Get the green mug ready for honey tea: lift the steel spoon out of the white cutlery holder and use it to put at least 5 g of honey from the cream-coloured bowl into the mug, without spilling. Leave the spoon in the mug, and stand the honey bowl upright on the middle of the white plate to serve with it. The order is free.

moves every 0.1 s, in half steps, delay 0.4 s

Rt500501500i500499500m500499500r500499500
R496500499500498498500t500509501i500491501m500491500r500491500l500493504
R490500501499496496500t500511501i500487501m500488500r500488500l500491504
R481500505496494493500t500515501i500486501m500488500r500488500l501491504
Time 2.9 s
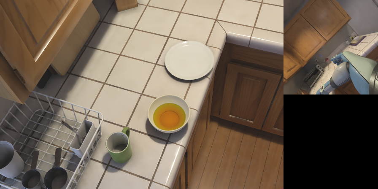C557 R587691369439503579579499561081t513490603i518589604m503590605r489590602l476588586e635742234

R469502508493490487500t500513500i500488500m500488500r500488500l501491503
R455504509491484482500t500505500i500501500m500496500r500494500l500493502
R443504512488478478500t500510500i500495500m500497500r500493500l500493501
R434504515485476475500t500504500m500496500r500497500l500495500
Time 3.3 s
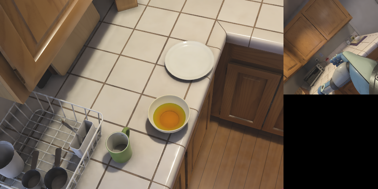C557 R585691369438504578578497562068t513499604i518578605m503580605r489580602l476581589e637741234

R424506517482474471500i500497500m500495500r500496500e557424587
R418508519481470472500m500498500l500499500
R414508520479470472500t501514498i500494499m500497499
R412508518477470473500t500499500i500498500m500498500
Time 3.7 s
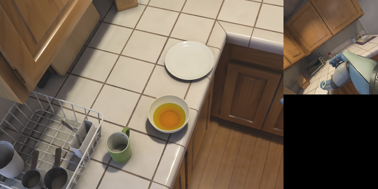C557 R574692371430520568568492572050t513510605i518572606m503573605r490571602l477571592e645733242

R411510516475470475500t500507499i500495499m500496499
R407512517474470478500t499493500i500502500m500499500
R405512516472470480500t500495500e480430625
R401514515471468483500
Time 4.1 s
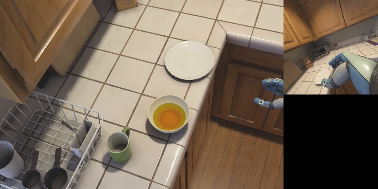C557 R556695375425545548550491586038t513517604i518567605m503569605r490568602l477570592e654716263

R399516515469468483500
R398518513468470487500
R398520513467470492500m500501500
R400520511467470494500
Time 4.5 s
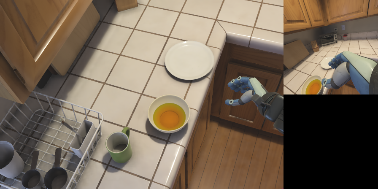C557 R535699378426565519528503596042t513513604i518567605m503567605r490568602l477570592e652699288

R399522507468472498500
R398524505468472504500
R402524504469472508500
R407526501472472511500
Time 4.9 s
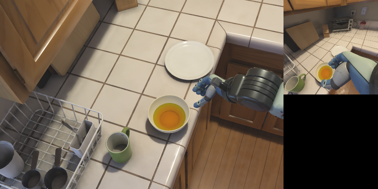C557 R512704380432572486507525596044t513511604i518568605m503567605r490568602l477570592e638688313

R411528498473472517500
R414528493474472521500
R419528491477474524500
R423528488481474530500
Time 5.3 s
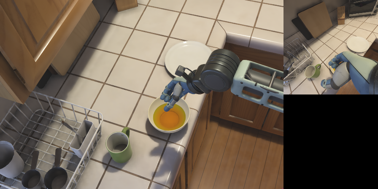C557 R490709379437564455486547587044t513511604i518568605m503568605r490568602l477570592e619684329

R429528489484474533500
R436526485488474534500
R440526482490474535500
R446526481493474537500
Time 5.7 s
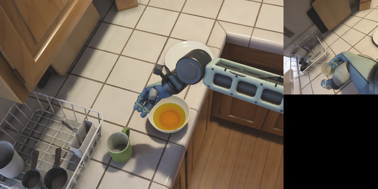C557 R471715377441544432460557572044t513511604i518568605m503568605r490568602l477570592e604685338

R450526482498476540500
R456520480502476539500
R460520481503478538500
R467518482505480536500
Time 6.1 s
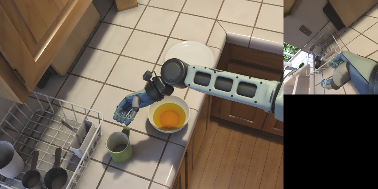C557 R457721373448523418434550556044t513511604i518568605m503568605r490568602l477570592e593687345

R473514482505484530500
R480510486504488524500
R487506489504490517500
R492504494502494510500
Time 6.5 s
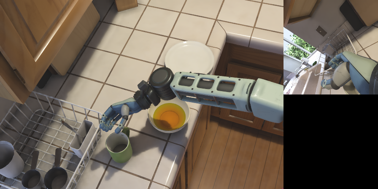C557 R448726369458510410414527543044t513511604i518568605m503568605r490568602l477570592e582690353

R497498495501496504500
R499498496500498502500
hold
hold
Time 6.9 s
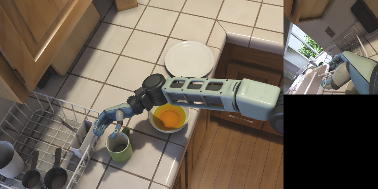C557 R444728367465507406407512535044t513511604i518568605m503568605r490568602l477570592e575694358

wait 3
R503496495
hold
R503496497
hold
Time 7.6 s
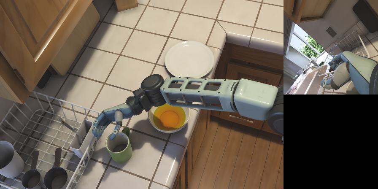C557 R444728366466507406407511534044t513511604i518568605m503568605r490568602l477570592e574694358

hold
R493498504t500505500i500495500m500496500r500495500l500494500e489504499
R484498512
R471498524t500505500i500495500m500496500r500495500
R460496537t499500500i500499500m500501500r500497500l500498500
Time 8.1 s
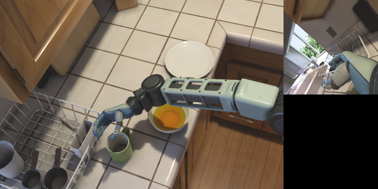C557 R444728366466507406407511534044t513511604i518568605m503568605r490568602l477570592e574694358

R446500547t500507499i500496499m500499500
R439498552t500502500i500498500m500497500
R434498558t501509499i500495500m500497500
R436498555t500499501i500500501
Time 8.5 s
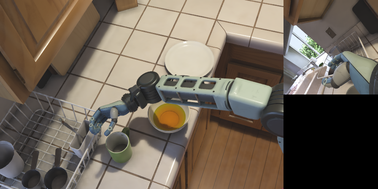C557 R439728370466507406407511534035t513516604i518563605m503564605r490563602l477564592e571696360

R438500551i500501500
R446500538
R459500518t500498500
R471502499
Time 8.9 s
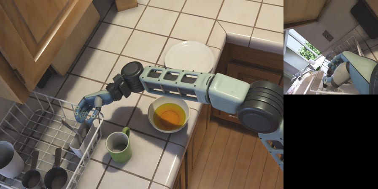C557 R425728382467507406407511534027t513521604i518559605m503562605r490562602l477563592e558705368

R480504485
R486506477
R487506474
R489504474
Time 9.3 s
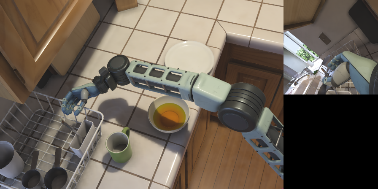C557 R414729389467507406407511534031t513518605i518561605m503562605r490562602l477563592e547716375

R493504479e492498485
R496502484
R498500490
R501498496
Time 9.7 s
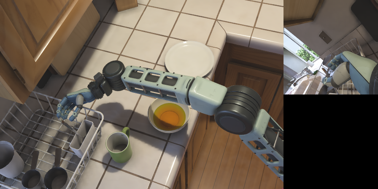C557 R410731384466507406407511534031t513518605i518561605m503562605r490562602l477563592e544717374

hold
R501498498
R501498498
hold
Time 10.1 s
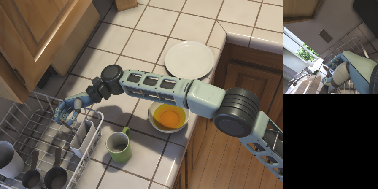C557 R409732381466507406407511534031t513518605i518561605m503562605r490562602l477563592e543717372

hold
R503498495
R502498493
R503496495
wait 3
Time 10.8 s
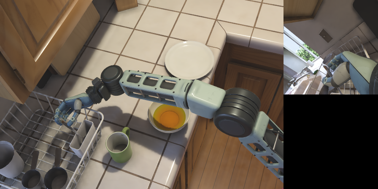C557 R409732381466507406407511534031t513518605i518561605m503562605r490562602l477563592e543717372

Rt501513500i501494501m500494501
Rt502521496i501488497m500489496
Rt503521496i500488497m500489496
Rt503521493i499488496m500489495
Ri499489495m500490494
Rt503519492i499489495m501490494
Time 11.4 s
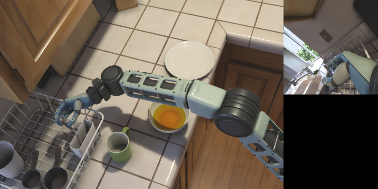C557 R409732381466507406407511534029t513519605i518560605m503561605r490562602l477563592e543717371

Rt503520489m501490493
Rt502523487m501491493
Rt501524485
hold
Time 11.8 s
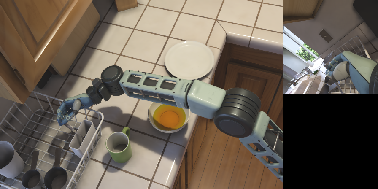C557 R409732381466507406407511534000t515539602i518550603m503547600r490562602l477563592e543717371

Rm497489493
hold
hold
R503492497500500502500
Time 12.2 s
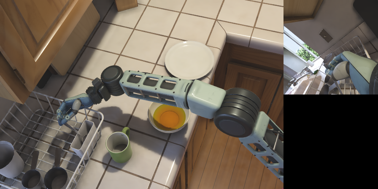C557 R409732381466507406407511534000t517540602i518549603m507547599r490562602l477563592e543717371

R505484497
R507472496503500503500
R511462495504500507500
R513452495502500510500
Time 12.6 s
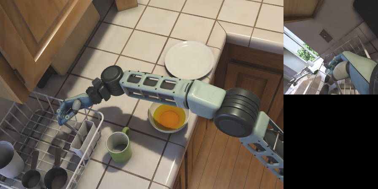C557 R409732381466507406407511534000t517540602i518550603m507547599r490562602l477563592e543717371

R515444494502500510500
R515440494504500509500
R513438495504500509500
R511438495502500508500
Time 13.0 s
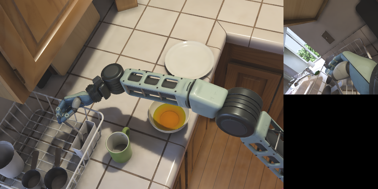C557 R410727380466507406406507534000t517540602i518550603m507547599r490562602l477563592e545715371

R509438496501500506500
R514440497
R520448497
R532458496499500496500
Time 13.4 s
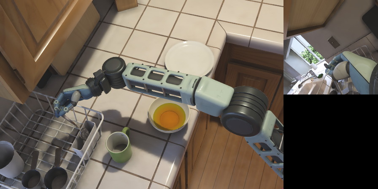C557 R413715379466507406406499534000t517540602i518550603m507547599r490562602l477563592e548712370

R544470495496500491500
R555486497495502487500
R564496498494504485500
R564502507492508485500
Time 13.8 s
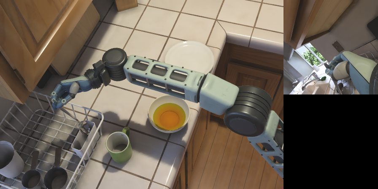C557 R415703379466507406406497534000t517540601i518550603m507547599r490562602l477563592e550710369

R559504520493514487500e554464470
R554508534493522487500
R548510544491528488500
R551512553491532490500
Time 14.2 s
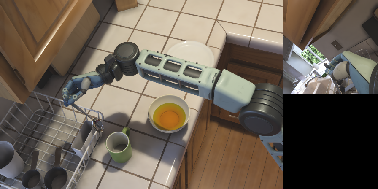C557 R426699379464506407407506536000t517540601i518550603m507547599r490562602l477563592e560702365

R550512551491532490500
R550512551491532490500
R550512551491532490500
R554512550491534490500
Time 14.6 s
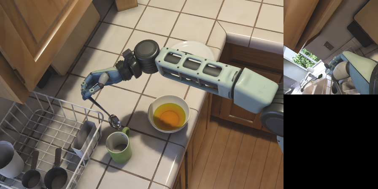C557 R437701386451504413415518549000t517540601i518550603m507547599r490562602l477563592e572695359

R556512550491532490500
R557514547491532488500
R558514549491534488500
R559514545491532490500
